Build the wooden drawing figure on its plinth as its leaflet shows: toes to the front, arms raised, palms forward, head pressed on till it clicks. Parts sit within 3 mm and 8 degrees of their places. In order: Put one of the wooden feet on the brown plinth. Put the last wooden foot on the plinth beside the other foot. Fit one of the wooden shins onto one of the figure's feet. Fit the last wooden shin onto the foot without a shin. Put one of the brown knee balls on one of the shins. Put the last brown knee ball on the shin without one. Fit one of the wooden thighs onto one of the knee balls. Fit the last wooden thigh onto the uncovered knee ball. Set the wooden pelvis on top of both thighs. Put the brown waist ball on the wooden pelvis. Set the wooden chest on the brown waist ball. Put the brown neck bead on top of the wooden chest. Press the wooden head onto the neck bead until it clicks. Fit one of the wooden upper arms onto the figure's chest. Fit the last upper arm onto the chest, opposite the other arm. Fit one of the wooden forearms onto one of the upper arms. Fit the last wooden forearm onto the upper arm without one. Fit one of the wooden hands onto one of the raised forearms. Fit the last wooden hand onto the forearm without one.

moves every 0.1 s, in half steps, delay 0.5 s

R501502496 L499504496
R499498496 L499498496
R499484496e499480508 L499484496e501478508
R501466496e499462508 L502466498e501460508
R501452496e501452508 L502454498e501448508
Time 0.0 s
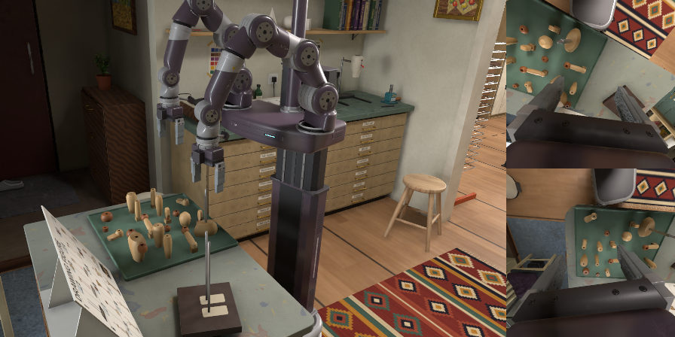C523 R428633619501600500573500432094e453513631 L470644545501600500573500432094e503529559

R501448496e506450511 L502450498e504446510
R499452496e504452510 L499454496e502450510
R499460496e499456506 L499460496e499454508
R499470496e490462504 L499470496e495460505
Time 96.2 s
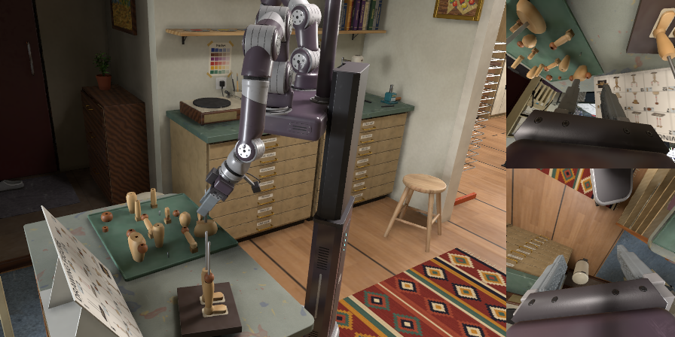C523 R506616707500600499461500408094e526496688 L466647517446583513492510401040e505534529

L461514580496530474500
L462520586493530473500
L463530592492528475500
L463540595492524477500
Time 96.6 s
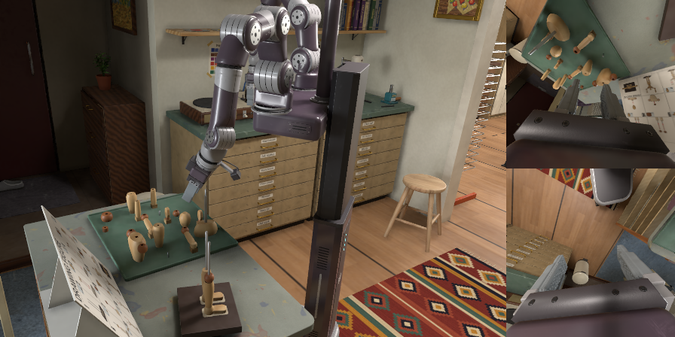C523 R506616707500600499461500408094e526496688 L457644530461588527471516406040e491528533

L466550597491520481500
L470556596489518486500
L473562594489514494500
L477566593490510504500
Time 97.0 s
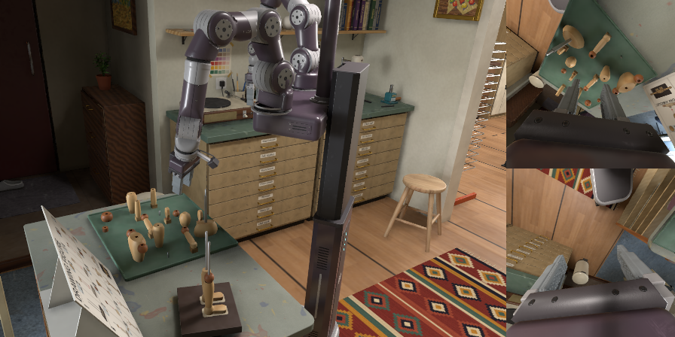C523 R506616707500600499461500408094e526496688 L448647549488595529453520414040e474526542

L479570591491506510500
L481570589492504514500
L480572587493502517500
L482572584493502521500
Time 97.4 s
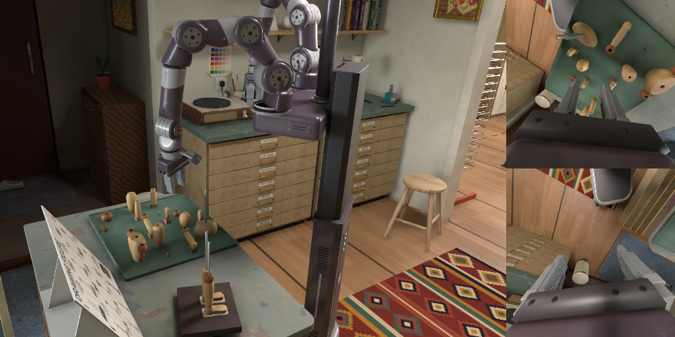C523 R506617707501600499461500408094e526496688 L441658568505597522443521420040e456533557

L486566571495500519500
L489558557497500517500
L493542532498500511500
L498528511
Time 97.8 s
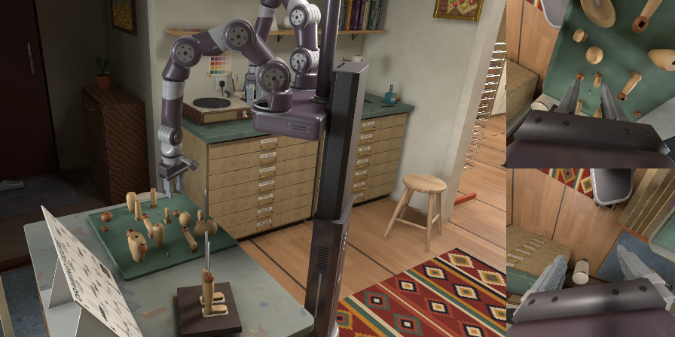C523 R506617707501600499461500408094e527496688 L437673587500599515439512422040e451546576

L500518500
L500512498
L502508498
L500506500
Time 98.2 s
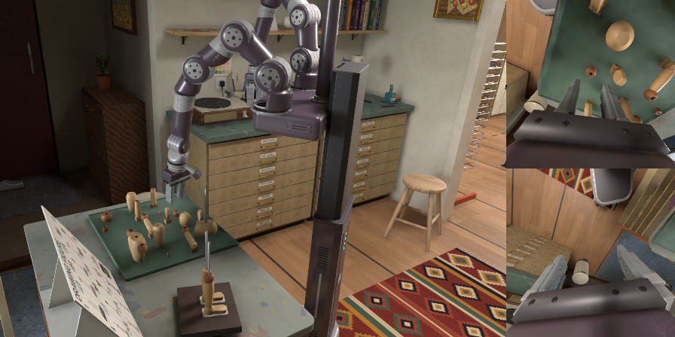C523 R506617707501600499461500408094e526496688 L434686601489599510438501422040e458561589

hold
L500502500
hold
hold
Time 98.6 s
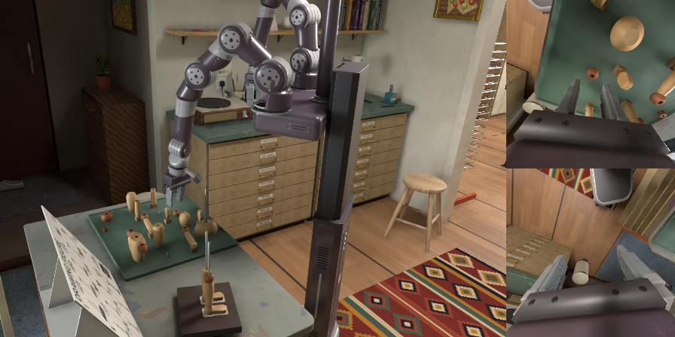C523 R506617707501600499461500408094e526496688 L433689601488599510438500422040e460566590

hold
hold
hold
L503502495
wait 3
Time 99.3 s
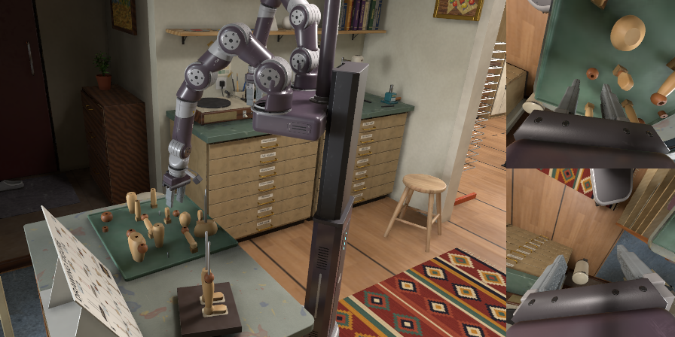C523 R506617707501600499461500408094e526496688 L433690601488599510438500422040e460567590

L502528498500500502500
L502552498
L504556497
L500542498
L502524498
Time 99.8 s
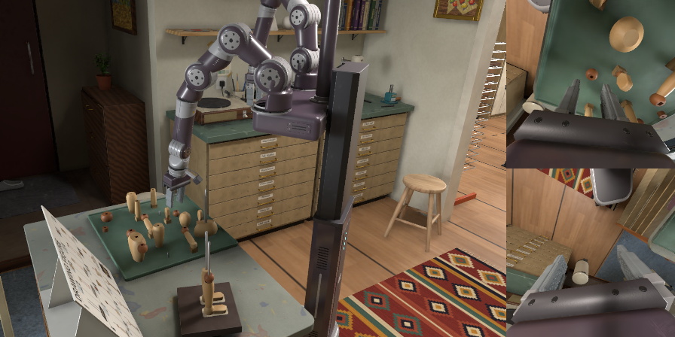C523 R506617707501600499461500408094e526496688 L433690601488599510438500422040e460567590

L502508500
hold
L502500500500500500480
L502502500
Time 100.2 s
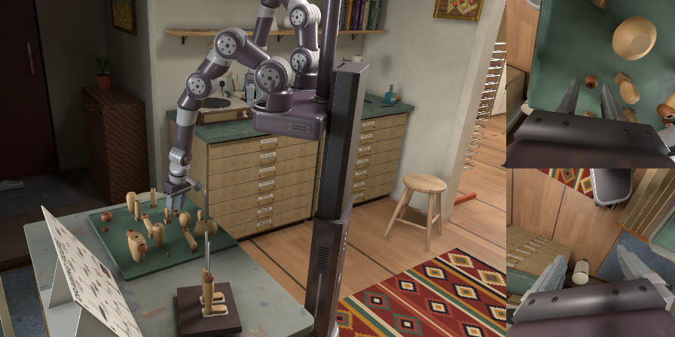C523 R506617707500600499461499408094e527496688 L434697600488599510438500422040e461575590

hold
hold
L502500498
L502494498
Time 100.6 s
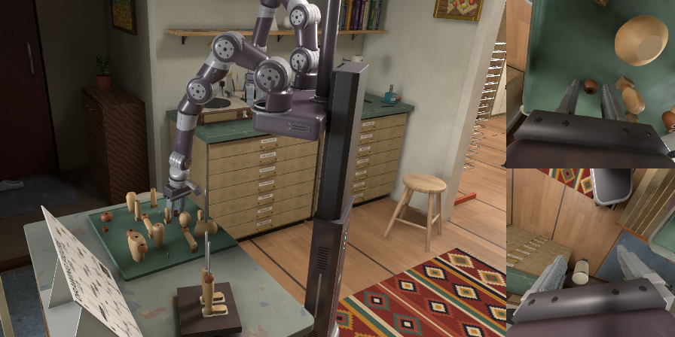C523 R506617707501600499461500408094e527496688 L434700600487599510438500422040e461577590

L502484500
L502472500
L502466500
L500464500
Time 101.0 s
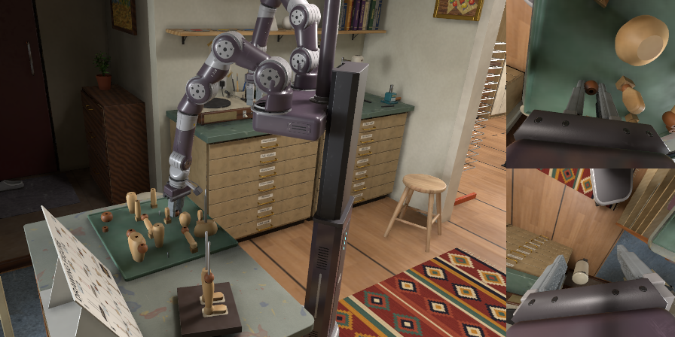C523 R506617707501600499461500408094e526496688 L434700600488599510438500422024e461577590

L504468499
L502480500
L502492500
hold
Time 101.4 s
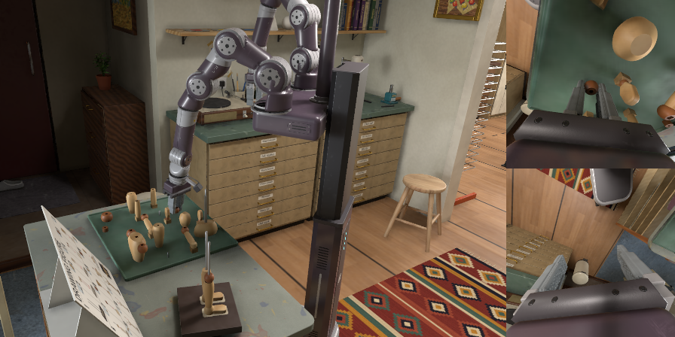C523 R506617707501600499461500408094e526496688 L434697600487599510438500422024e461574590

hold
hold
L503476495
L506452487500498502500
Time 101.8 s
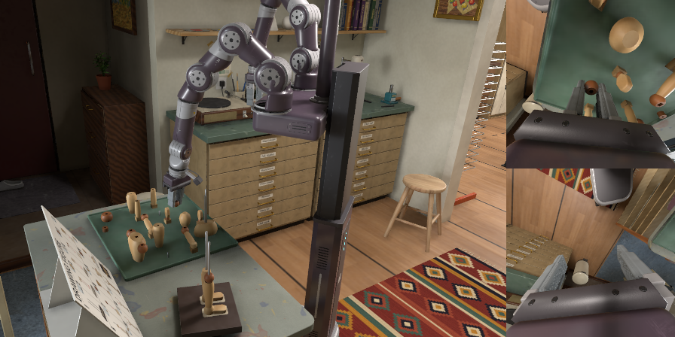C523 R506617707501600499461499408094e526496688 L434690600487599510438500422024e461567590

L515446459500494502500
L526452427500488500500
L533456405500484498500
L535462397498484498500
Re504498497 L537464396498484498500e523456435
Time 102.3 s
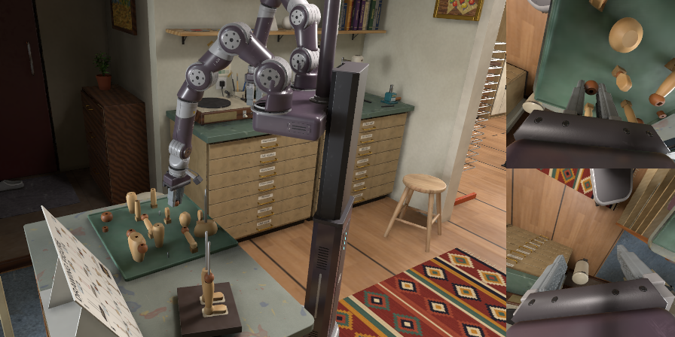C523 R506617707501600499461500408094e526496688 L434688600487599510438500422024e461565589

Re506498497 L537464396496484501500e518454436
Re506498497 L538464398496482499500e516454436
Re506498497 L537464396496482499500e518456436
L535464397498484498500
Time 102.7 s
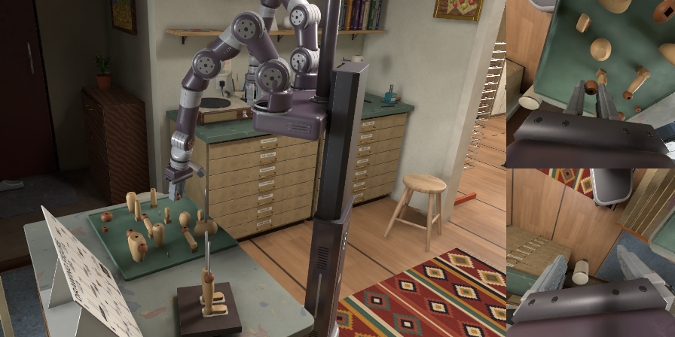C523 R506617707501600499461499408094e526496689 L437678590486598510442500418024e467555580

L535464397498484498500
L538464398498482498500
L536462399498482498500
L538462398498484498500
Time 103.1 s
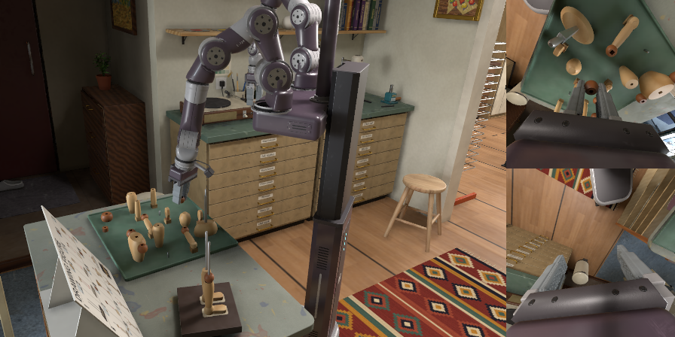C523 R506617707500600499461499408094e527496688 L444669567484598508454499411024e473546567

L538464398498484498500
L538464398498482498500
L536462399498482498500
L536462399498482498500
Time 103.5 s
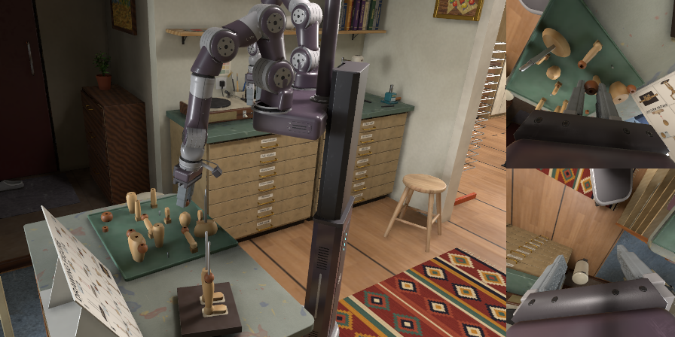C523 R506617707500600499461499408094e527496688 L451660546483598505464499407024e477537553

L536464399498484498500
L536464401498484498500
L536462401498482498500
L536462401498482500500
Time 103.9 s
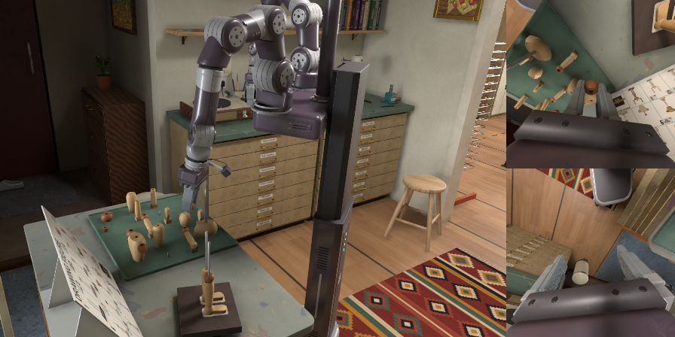C523 R506617707500600499461499408094e527496688 L458652525483599502476498403024e482529538

L537466405498484500500
L532474415496486499500
L527486431498488498500
L517500457
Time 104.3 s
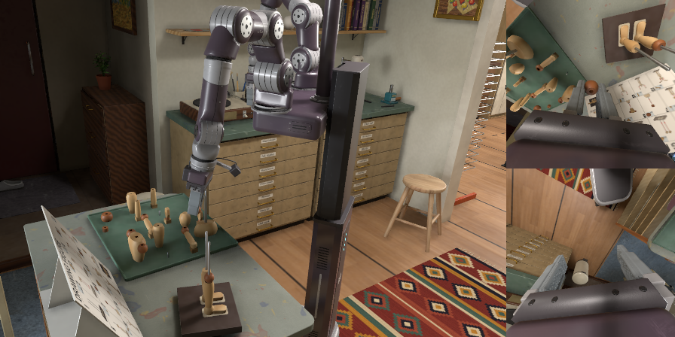C523 R506616707500600499461499408094e527496688 L464644504483599500487498401024e487522525

L507512481498496500500
L501514496
L502510502
L502506502
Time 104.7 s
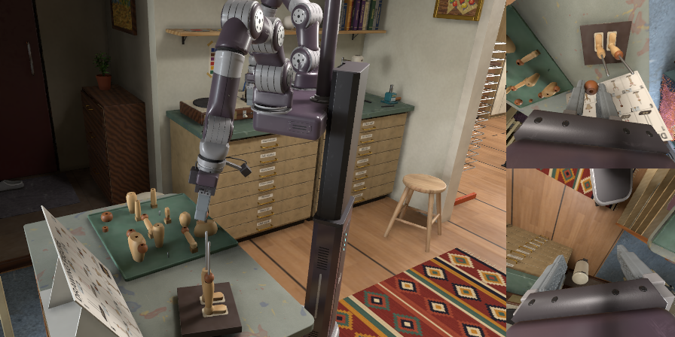C523 R506616707500600499461499408094e527496688 L471637484483599497499497400024e493519517

hold
hold
L500502500
hold
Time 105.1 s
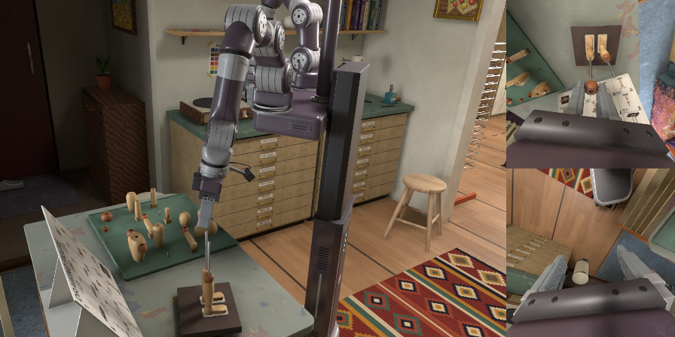C523 R506616707500600499461500408094e527496688 L473638478484599496502496400024e495522514

hold
L502500502
hold
hold
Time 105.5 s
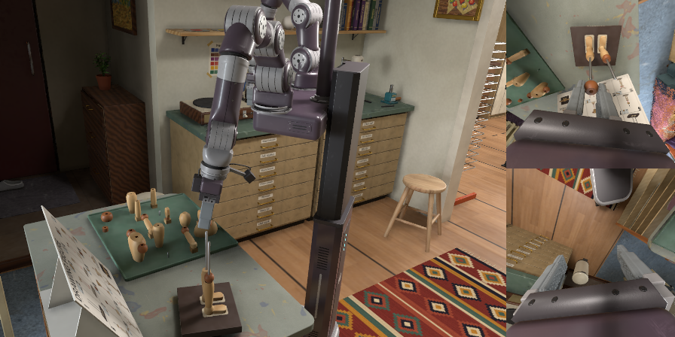C523 R506616707500600499461500408094e527496688 L473638478484599495502496400024e495522514

hold
hold
hold
L499500504
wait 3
L502504502
L503508504
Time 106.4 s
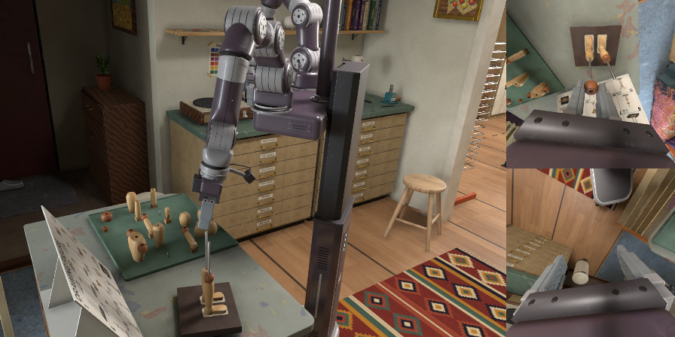C523 R506616707500600499461500408094e527496688 L473639478484599495502496400024e495522514

L503512504
L501514504
L500514502
L500512502
L503512504
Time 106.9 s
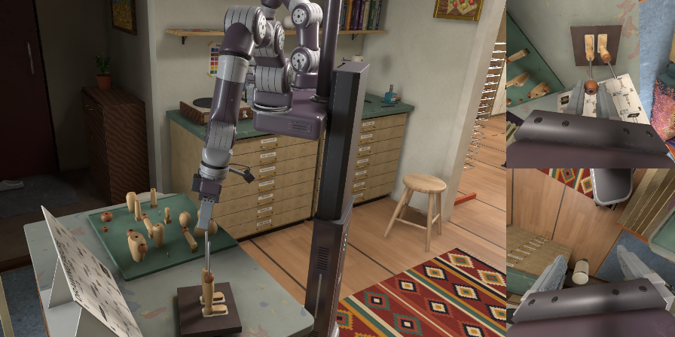C523 R506616707500600499461500408094e527496688 L473639478484599495502496400024e495522514

L503512504
L501510504
L501508504
hold
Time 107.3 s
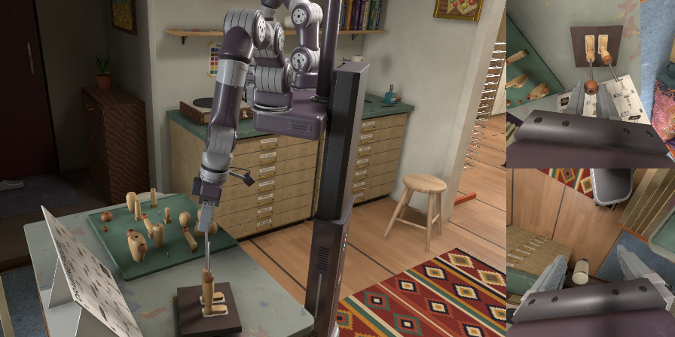C523 R506616707500600499461500408094e527496688 L473641479484599495502496400024e494524513

hold
hold
Re510504490 L500518502501502504500
L500534502499502508500
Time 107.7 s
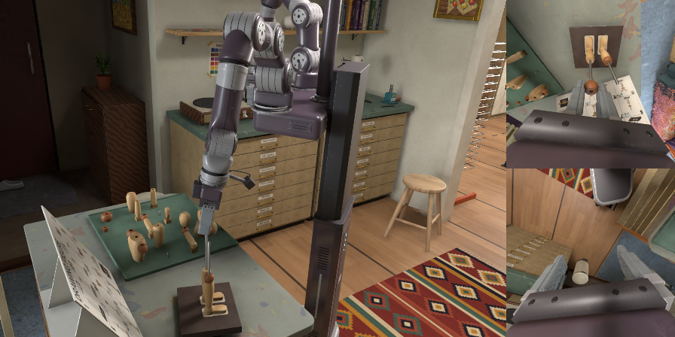C523 R506616707500600499461500408094e527496688 L473643478484599495502495400024e494526512

L502536502500500514500
L500526502501500520500
L500520502500502524500
L500514502498502525500
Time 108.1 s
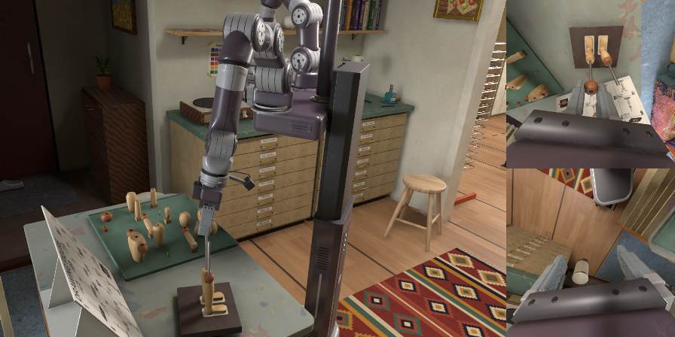C523 R506616707500600499461500408094e527496688 L473644478484599495502495400024e494526512

L502510502498500523500
L502510502498500523500
L500510502498502523500
L500512502500502522500
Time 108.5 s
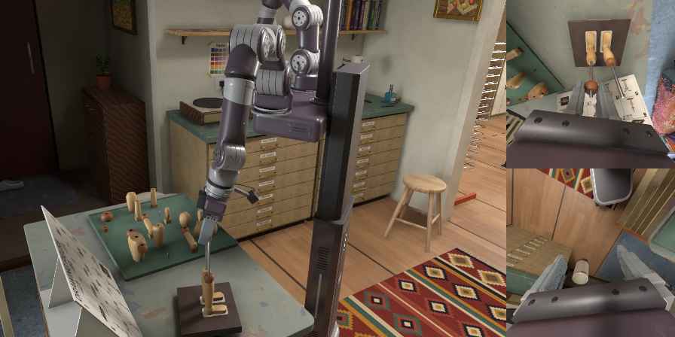C523 R506616707500600499461500408094e528497687 L473650478473596496502496400024e497533511

L502516502500500524500
L502520502500500522500
L502530502499500518500
L502542502500502514500
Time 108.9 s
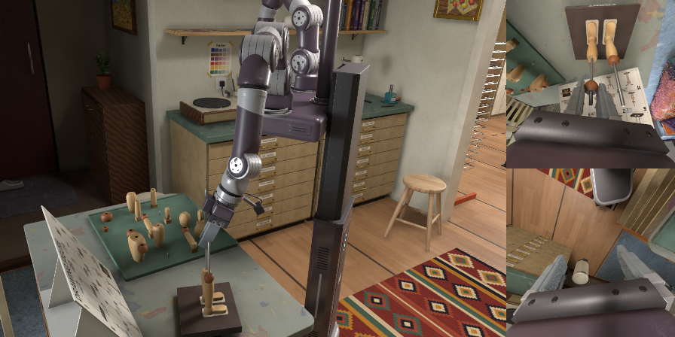C523 R506616707500600499461500408094e528497687 L473653478457590495502496400024e504538511

L502554502
L502560502
L500552502
L500534502
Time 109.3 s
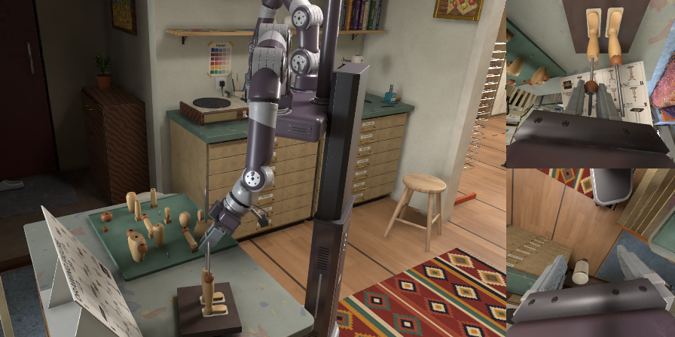C523 R506616707500600499461500408094e528497687 L473656478443582495502496400024e509545511

L500518502
hold
hold
hold
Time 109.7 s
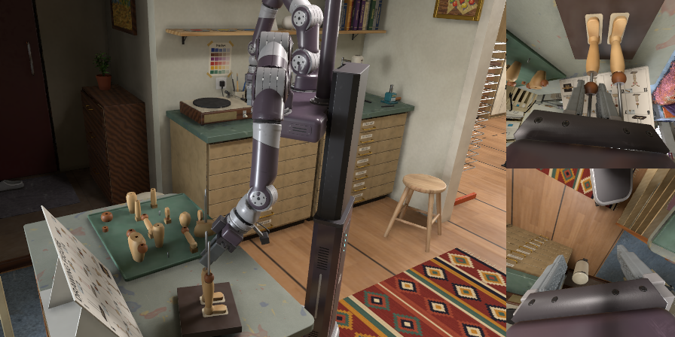C523 R506616707500600499461500408094e528497687 L473667478439579496501496400024e511557508

L500500502500500500510
L500502502500500500509
hold
hold
hold
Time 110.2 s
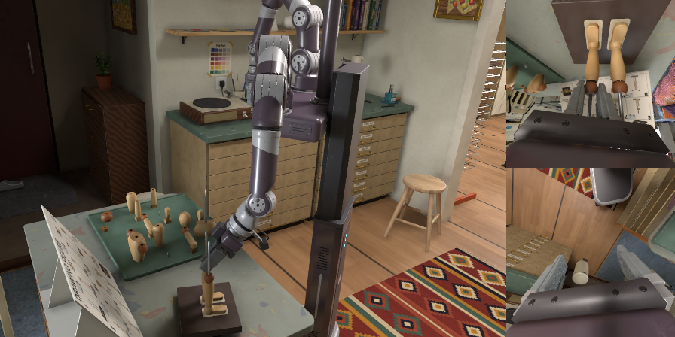C523 R506616707500600499461500408094e528497687 L473670478439580496502496400024e511561508

hold
L523488502
L542476507
L549468524
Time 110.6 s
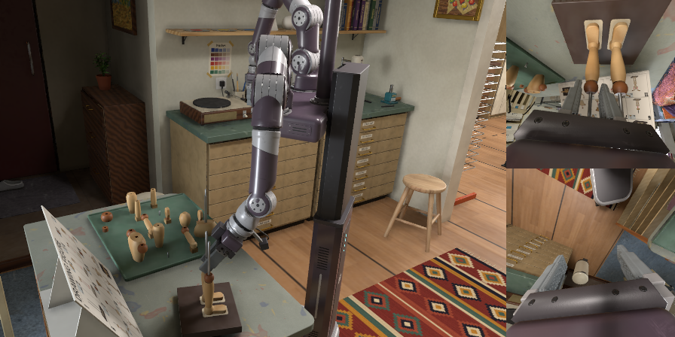C523 R506616707500600499461500408094e528497687 L473670478440580496502496400033e511561508

L543468550
L527474575
L508482594500500500520e508464547
L492488607e495472564
L478494609502502500500e484480576
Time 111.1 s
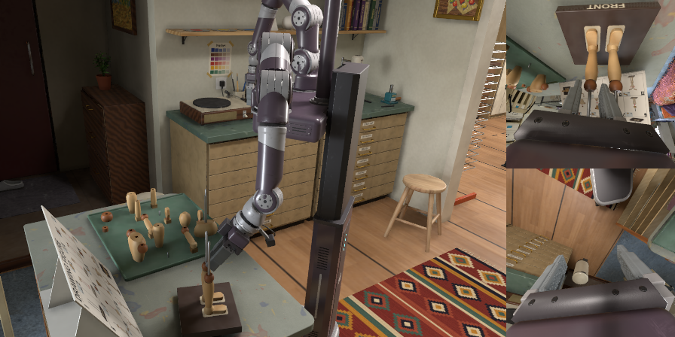C523 R506616707501600499461500408094e528497687 L478667479439579495502496400033e514558509

Re503500495 L452500597502506498500e464492575
L427506583501510496500e444498562
L410510566501512496500e430500540
Re500500498 L400514554503514495500e423502523
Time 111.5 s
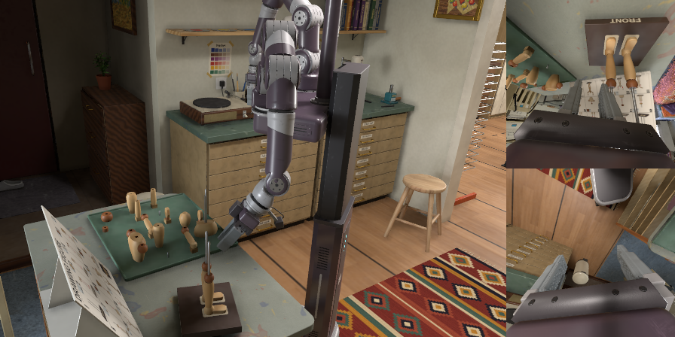C523 R506616707500600500461500408094e528497687 L483661495439579495503495400048e518550515

L397514550503514495500e418502516
L400514554501514496500e414502519
Re498498500 L403514559501514496500e420504530
L405512563501514496500
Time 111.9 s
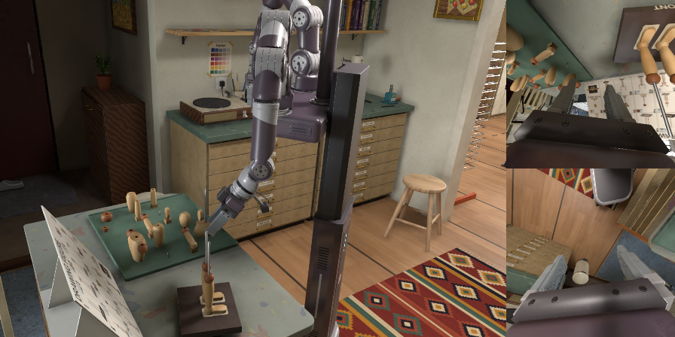C523 R506616707500600499461500408094e528497687 L472661513441581497498495400053e511548530

L408510568499514496500
L411510574499512496500
L416510577501512496500
L418510581501512496500
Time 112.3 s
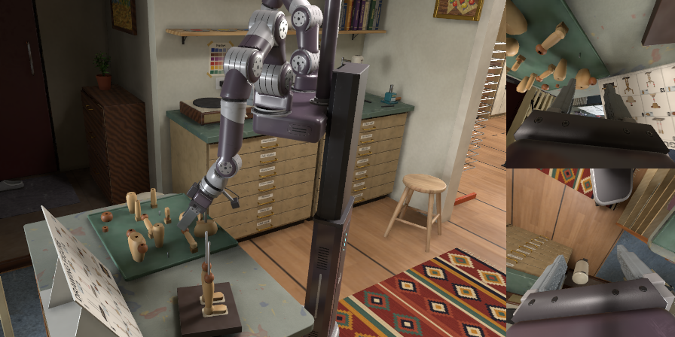C523 R506616707500600499461500408094e528497687 L451664524445583504488497401053e494549534

L423510584499512496500
L428510587499512496500
L432510591501512496500
L435510594501510496500
